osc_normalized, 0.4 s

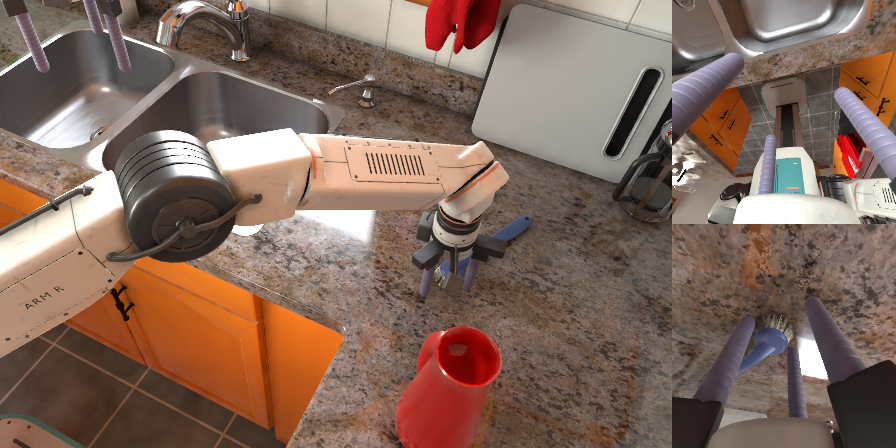R 652 -711 938, 5 -4 -100, -90 42 -6, 68. L 582 -118 1219, 0 0 -100, 0 -100 0, 116. Camera 78 -745 1705, 59 24 -77, 43 -90 5

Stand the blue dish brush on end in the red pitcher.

[0.000, -0.006, -0.008, 0.000, 0.000, 0.000, 0.41, -0.002, -0.002, 0.000, 0.000, 0.000, 0.000, -1.00]
